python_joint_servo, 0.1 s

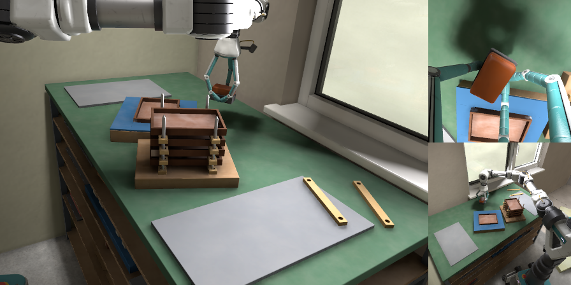R joints 67 98 -67 72 -83 85 1, 379 -709 896, 4 2 -100, -90 44 -3, 37, tips 0 -40 199, 7 17 194, -6 17 194. Torso joints 296. Base. Camera -738 -484 1290, 88 -17 -44, -15 -99 8
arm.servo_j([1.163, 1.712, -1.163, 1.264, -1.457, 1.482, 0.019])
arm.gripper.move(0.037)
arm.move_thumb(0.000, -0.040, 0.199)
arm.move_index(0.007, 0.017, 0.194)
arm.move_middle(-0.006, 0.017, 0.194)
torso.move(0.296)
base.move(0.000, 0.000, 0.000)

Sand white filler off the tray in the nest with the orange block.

arm.servo_j([1.161, 1.704, -1.157, 1.276, -1.442, 1.488, -0.172])
arm.gripper.move(0.023)
arm.move_thumb(0.000, -0.004, 0.189)
arm.move_index(-0.001, -0.008, 0.187)
arm.move_middle(0.003, -0.008, 0.186)
